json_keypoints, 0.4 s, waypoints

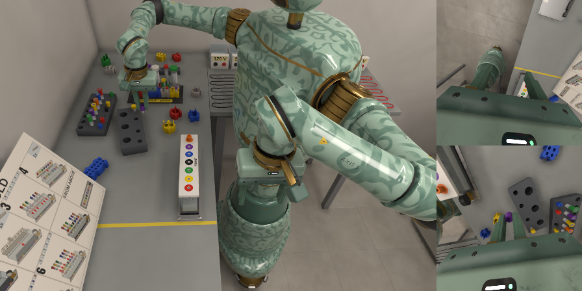R 429 -219 193, 0 0 -100, 89 -45 0, 15. L 362 332 328, -1 0 -100, 90 -43 -1, 68. Base. Camera 619 559 805, -38 -59 -72, -87 50 5
{"right": {"points": [428.9, -218.3, 313.4, 413.6, -210.7, 193.3, 444.9, -226.7, 193.5]}, "left": {"points": [363.3, 331.3, 447.8, 402.1, 312.4, 327.4, 322.4, 350.9, 328.2]}, "base": [0.0, 0.0, 0.000]}

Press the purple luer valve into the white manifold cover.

{"right": {"points": [361.4, -82.9, 317.8, 352.1, -78.0, 197.8, 370.0, -87.2, 197.7]}, "left": {"points": [363.2, 331.4, 447.8, 402.1, 312.5, 327.4, 322.4, 350.9, 328.1]}, "base": [0.1, -0.1, 0.000]}
